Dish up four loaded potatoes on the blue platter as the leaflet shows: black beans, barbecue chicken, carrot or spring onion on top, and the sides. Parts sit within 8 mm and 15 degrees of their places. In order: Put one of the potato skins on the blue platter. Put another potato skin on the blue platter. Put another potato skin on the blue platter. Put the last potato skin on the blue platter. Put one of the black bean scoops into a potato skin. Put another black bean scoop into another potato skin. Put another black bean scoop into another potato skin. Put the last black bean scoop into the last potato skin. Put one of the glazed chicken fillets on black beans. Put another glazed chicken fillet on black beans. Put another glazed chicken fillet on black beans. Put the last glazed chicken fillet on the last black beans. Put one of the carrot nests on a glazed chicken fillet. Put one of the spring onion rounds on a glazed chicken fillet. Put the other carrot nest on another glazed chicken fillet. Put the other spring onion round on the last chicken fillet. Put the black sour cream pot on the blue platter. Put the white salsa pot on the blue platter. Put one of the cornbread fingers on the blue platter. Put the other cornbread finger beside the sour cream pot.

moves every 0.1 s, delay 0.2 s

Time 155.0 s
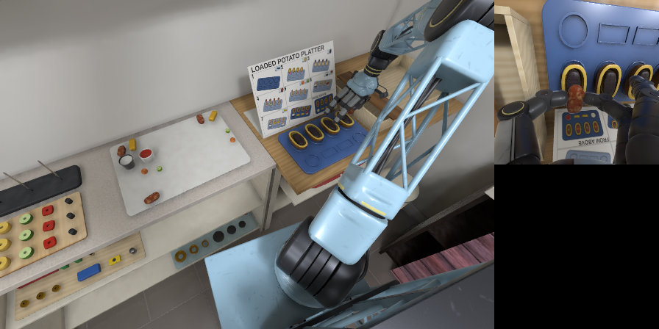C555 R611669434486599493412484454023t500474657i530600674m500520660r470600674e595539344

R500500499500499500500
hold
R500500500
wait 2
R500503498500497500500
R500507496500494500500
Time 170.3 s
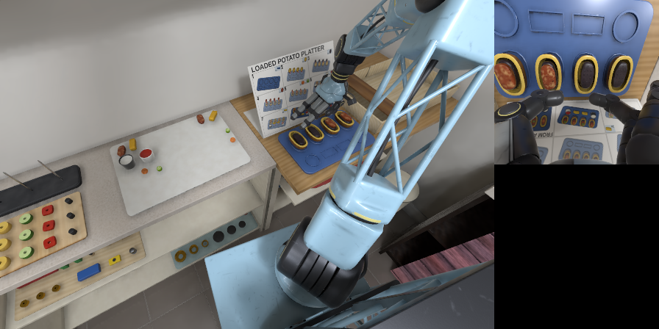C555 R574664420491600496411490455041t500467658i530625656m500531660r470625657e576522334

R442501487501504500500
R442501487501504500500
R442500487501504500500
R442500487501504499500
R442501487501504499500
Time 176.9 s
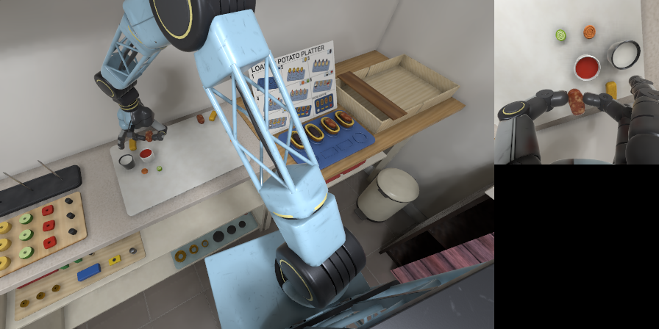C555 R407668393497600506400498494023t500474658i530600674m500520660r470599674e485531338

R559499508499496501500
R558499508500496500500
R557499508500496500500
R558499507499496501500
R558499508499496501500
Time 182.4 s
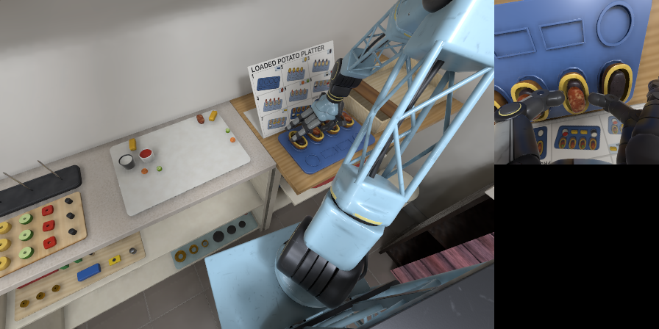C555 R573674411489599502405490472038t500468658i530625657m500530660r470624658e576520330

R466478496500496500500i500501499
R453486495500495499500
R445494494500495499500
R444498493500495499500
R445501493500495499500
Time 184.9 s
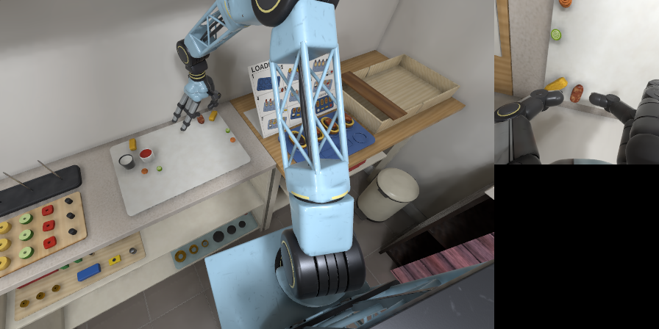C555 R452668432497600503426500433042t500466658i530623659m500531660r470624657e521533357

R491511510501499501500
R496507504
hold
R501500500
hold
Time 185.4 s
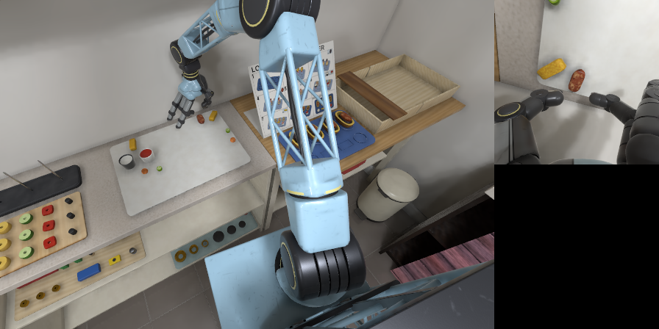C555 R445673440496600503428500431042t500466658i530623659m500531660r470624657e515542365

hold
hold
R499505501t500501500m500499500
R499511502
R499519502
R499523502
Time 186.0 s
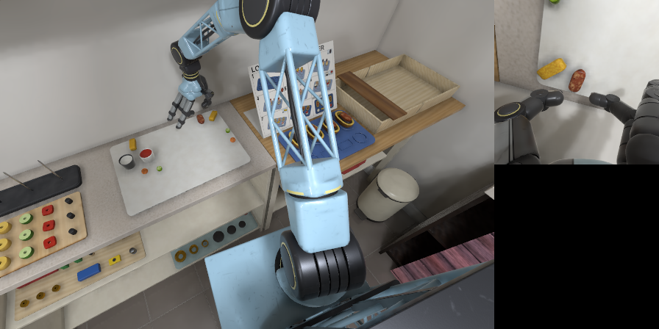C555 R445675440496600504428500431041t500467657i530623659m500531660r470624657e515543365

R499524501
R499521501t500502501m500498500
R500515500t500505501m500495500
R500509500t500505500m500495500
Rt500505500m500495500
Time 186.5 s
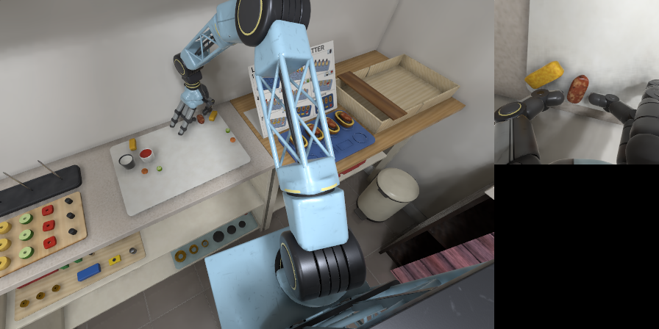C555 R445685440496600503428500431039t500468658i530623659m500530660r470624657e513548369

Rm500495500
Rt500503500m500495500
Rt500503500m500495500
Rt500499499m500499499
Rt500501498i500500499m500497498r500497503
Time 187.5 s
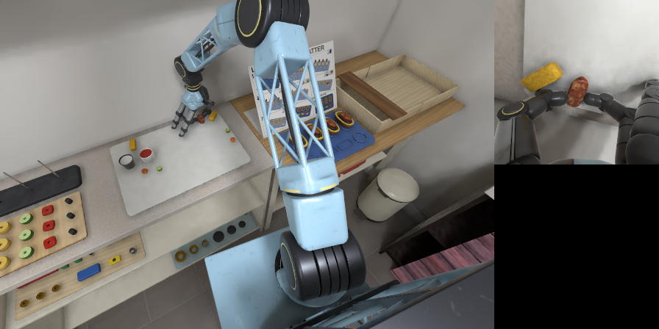C555 R445686440496600503428499431024t500473657i530620661m500521659r470617663e513549370

R503472498501501499500i500492506r500492505
R507465493r500492505
R520467482500502500500r500492505
R534474473500503500500i500499500m500496498r500492505
R542483467500503500500r500494503
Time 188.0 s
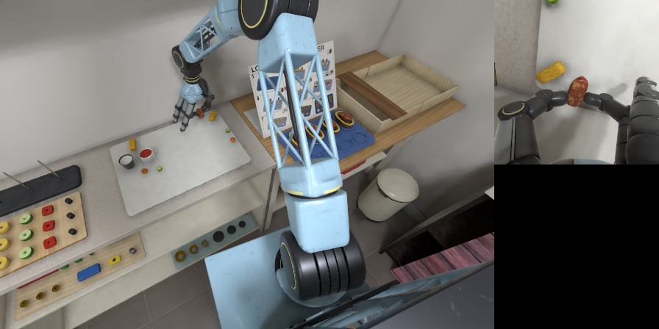C555 R447675438497600504427500431024t500474658i530609669m500521660r470606670e515543365

R543491464499503500500
R546497464499504500500
R548498466499504500500t500503499i500506496
R549498468499504499500i500507495
R550498471499504499500
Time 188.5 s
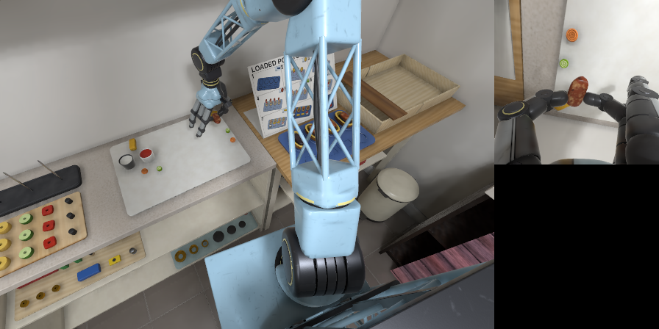C555 R469668421496600505423500436024t500474658i530603673m500521660r470599674e527526350

R552498475499504500500
R553498478499503500500
R555498482499503499500
R555498485499504499500
R557498488499504500500
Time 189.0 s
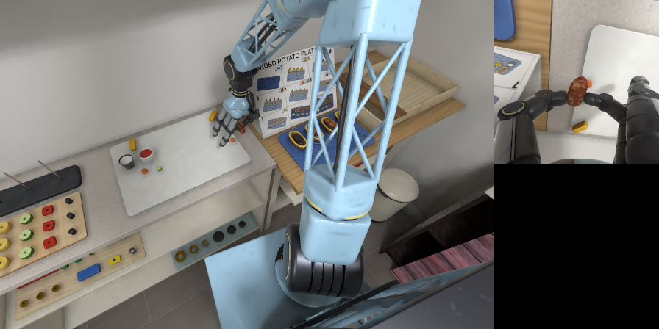C555 R498667407497600505419500442024t500474658i530604673m500521660r470599674e541514333

R557499491499504500500
R558498495500504499500
R557498498500504499500
R558498500499504500500
R557500502499504500500
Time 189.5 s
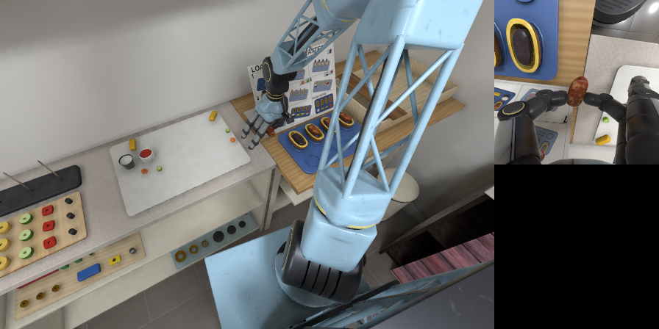C555 R528666403497600505415500448024t500474658i530604673m500521660r470599674e552510324

R551502503500503499500
R541504502500502499500
R529506501500502499500
R519508501
R509506501
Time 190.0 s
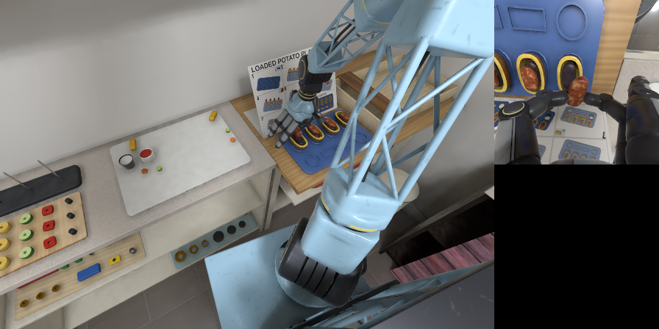C555 R552668403497600505412500452024t500474658i530604673m500521660r470599674e561512323

hold
hold
hold
hold
R499501500500498500500
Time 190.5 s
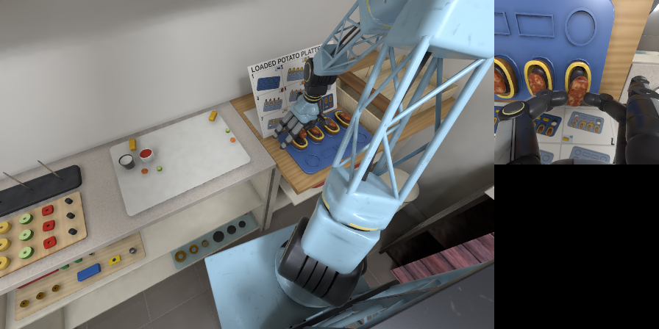C555 R554669404498600505412500452024t500474658i530604673m500521660r470599674e562512324

R498503500500495500500
R498505501500492500500
R497506502500490500500
R497507502500487500500
R497508502500486500500
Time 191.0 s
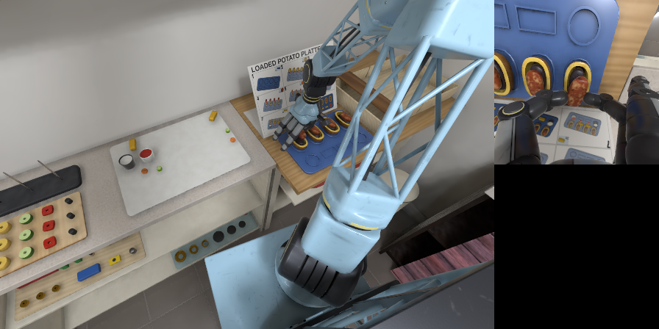C555 R554671404497600504416500445024t500474658i530604673m500521660r470599674e563513325

R498510501500488500500
R498510501500492500500
R499511500500496500500
R500509500t500502499i500505497m500496498
R500506500t500501500i500502499m500499500
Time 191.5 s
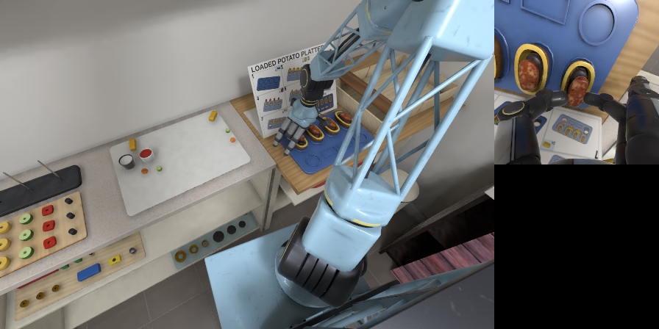C555 R552676405497600504429500430024t500474658i530604673m500521660r470599674e567516330

R500503500t500499500i500500501m500501500
Ri500498501
Rt500499500m500501500
Rt500498500i500498502
Rt500496500i500501500m500504500r500503498
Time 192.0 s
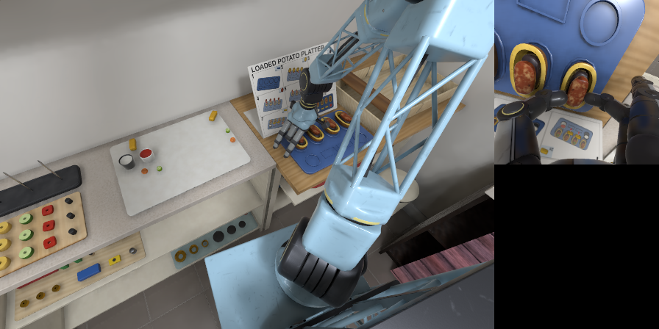C555 R552678405496600504429500430027t500473658i530604673m500523660r470599674e567517331

Rt500494500i500509494m500507500r500510494
Rt500496500i500514490r500516490
Rt500498500i500510493r500518488
Ri500509493r500515490
R500499500t500501500i500508493r500509493
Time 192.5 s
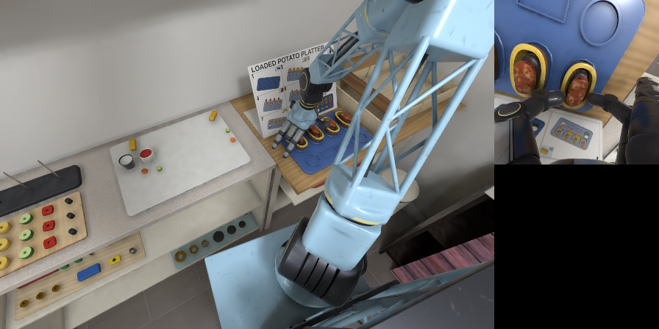C555 R552678405496600504429500430038t500468658i530613667m500529660r470611667e567517331

R500491500t500501500i500507494r500505496
R498482500i500506495r500503497
R492474500500504500500
R483472500499508500500i500502498m500499499
R471478501499513500500
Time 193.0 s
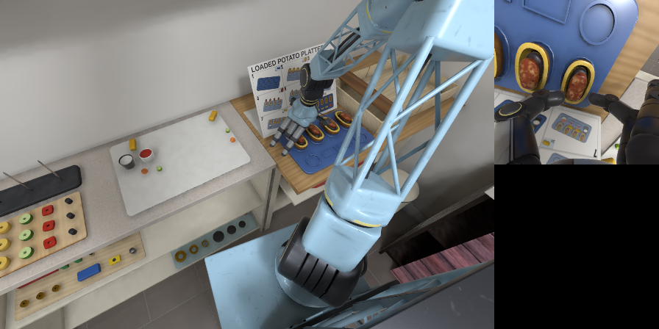C555 R552673405496600504429500430038t500468658i530624658m500530660r470623658e566516329

R461487501499517499500m500499500
R456495501499520499500i500503497
R455499502499520500500
R456502502499520500500
R456503502499520500500
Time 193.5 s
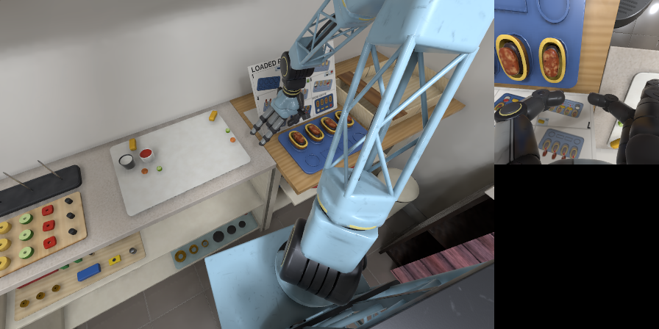C555 R534665405499600503412500453037t500468658i530622660m500529660r470624657e555511325

R456503502499520500500
R456502501499520500500
R456503501499520500500
R456503501499519500500
R456504502499519501500
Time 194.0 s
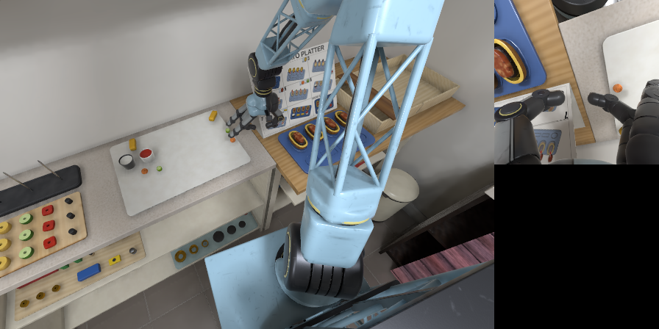C555 R511666406500600501401500488037t500468658i530622659m500529660r470624657e542512330

R458506502499519501500
R462508501500518501500
R468509500500515500500
R477510500500510500500
R486511501500506500500
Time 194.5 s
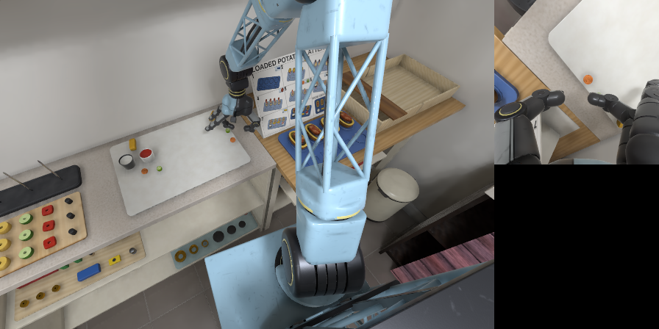C555 R490669407500600500403500522037t500468658i530622659m500529660r470624657e529516335

R493508501
R498503500
R500500500501500501500
hold
hold
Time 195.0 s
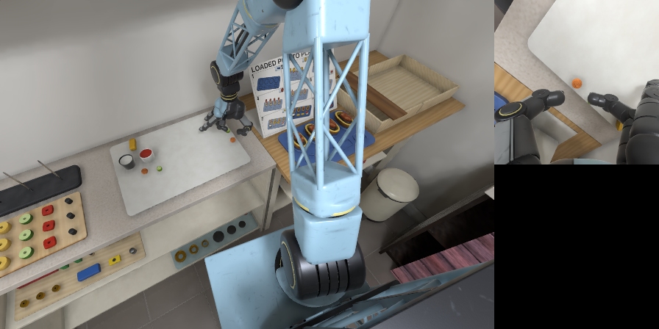C555 R485673407500600500405500530037t500468658i530622659m500529660r470624657e524518339

hold
R500508499t500502500i500502498m500499500
R500518499m500497499r500499501
R500527500t500501500m500499500r500501500
R501529501t500501500i500503497m500499500
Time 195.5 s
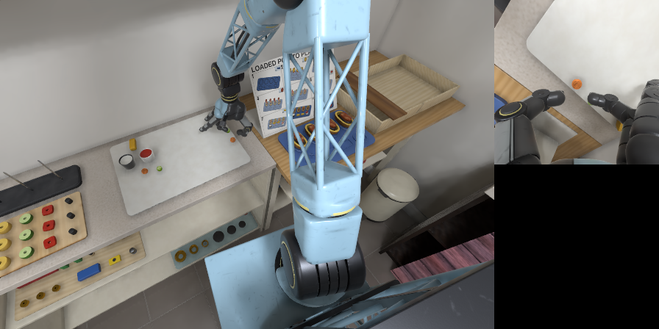C555 R485675407500600500405500530036t500469658i530622660m500528660r470624657e524519339

R501524500500500500500t500504500m500496500
R500515500m500495500
R500506500t500504500m500495500
Rt500504500m500495500
Rm500495500
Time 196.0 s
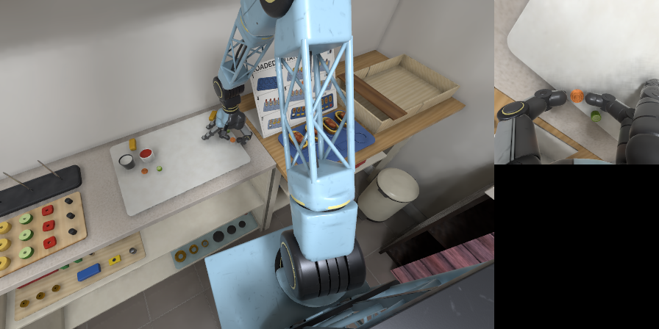C555 R485687407500600500405500530028t500472658i530621660m500524660r470625656e521524347

R500501500t500503500m500495500
Rt500499500m500499500
Rt500500499i500503497m500498499r500498502
Rt500502498i500500499m500495497r500495505
Rt500504498i500495504m500493497r500493506
R500499500i500493506m500494498r500492507
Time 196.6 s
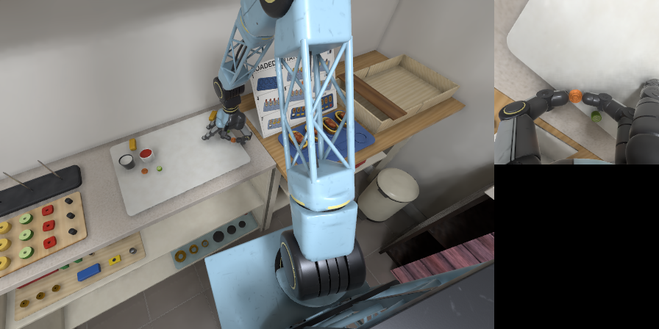C555 R485687407500600500405500530021t500475658i530621660m500519660r470625657e521524347

R500492500t500504499i500491507r500492506
R501483499i500492506r500492506
R502472496500502499500i500493505r500492506
R504465493500506500500i500496503r500492505
R509469486500512500500i500497502m500495498
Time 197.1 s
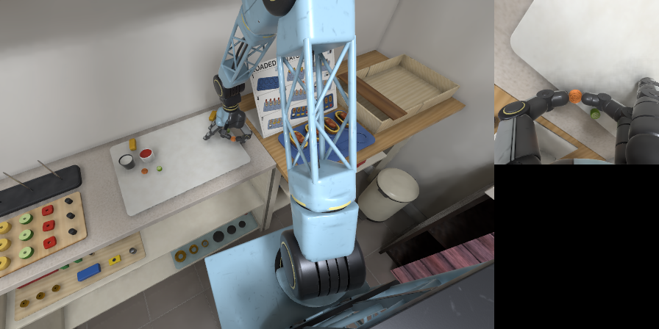C555 R485682406500600500405500530019t500475657i530611668m500518660r470613667e523521342

R514478480500517500500t500503499i500499500r500498501
R515487476499519500500i500501499r500496502
R515492476499520500500i500499500r500496502
R515496476499520500500i500496502m500496498
R515497476500520500500r500496502
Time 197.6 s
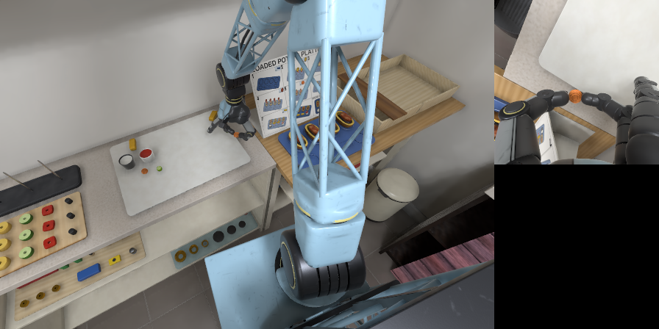C555 R490670399500600501414499551019t500475657i530608670m500518660r470606671e525513330

R516498477500520499500i500495502
R517499477499519499500i500496502r500497501
R518499479499519500500i500496502
R519499479499520500500
R521499481500520500500
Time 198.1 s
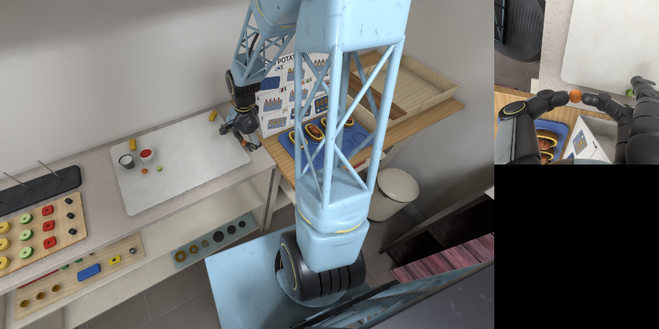C555 R499669385500600500440500580020t500475657i530602673m500518660r470599674e526507318

R522499483500520500500
R525498487499519500500
R526498489499519500500
R527499493500520500500
R528499496500520499500
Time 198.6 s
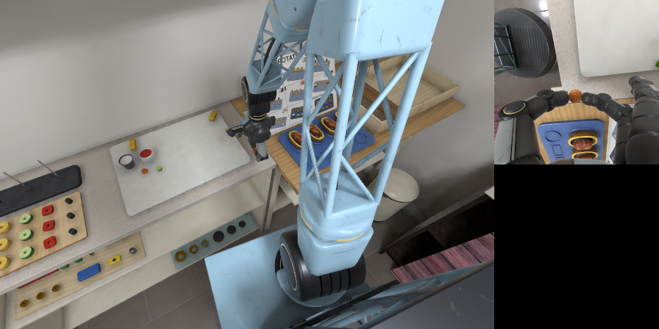C555 R510668377500600500469500595020t500475657i530600674m500518660r470599674e528505311

R528498500500520499500
R528498503499520500500
R528498505500520500500
R528498508500519500500
R527498510500519499500
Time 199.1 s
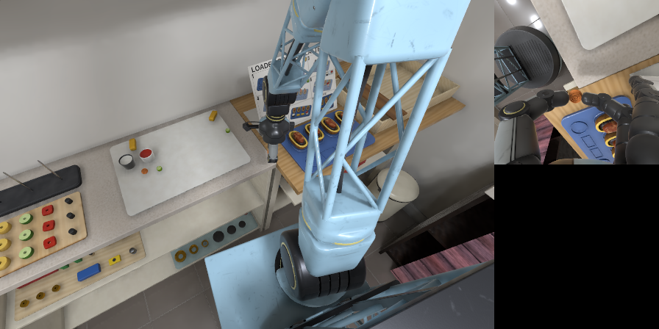C555 R524667376500600500505500600020t500475657i530600674m500518660r470599674e532504308

R526498511500520499500
R524498513500520500500
R524498514500520500500
R524499516500520499500
R523499516500520499500
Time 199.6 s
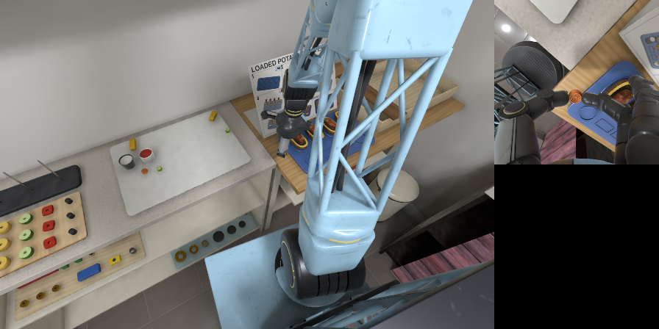C555 R539666382500600500544501590020t500475657i530600674m500518660r470599674e534505312

R523498517500519500500
R523498517500519500500
R523498518501520499500
R521498517501520499500
R522498517501520500500
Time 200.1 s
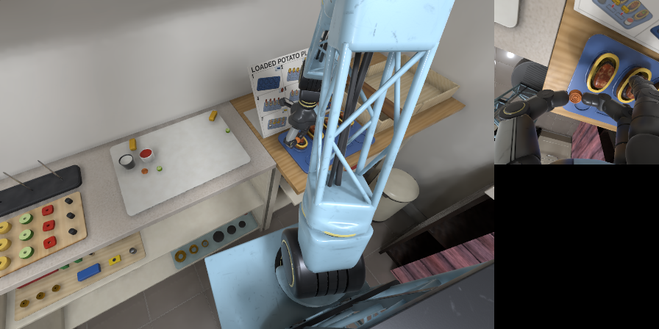C555 R551665390500600499573501569019t500475657i530600674m500518660r470599674e535507318

R522499518500520500500
R522499518500520500500
R522498518500519499500
R522498518501519500500
R522499518501520500500
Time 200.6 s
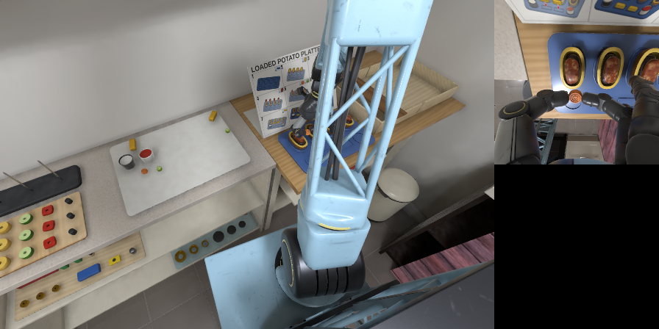C555 R561665399500600499591500541019t500475657i530600674m500518660r470599674e536510325

R522499518501520500500
R522498518500520499500
R521498518500519500500
R521499517500519500500
R522499517501520500500
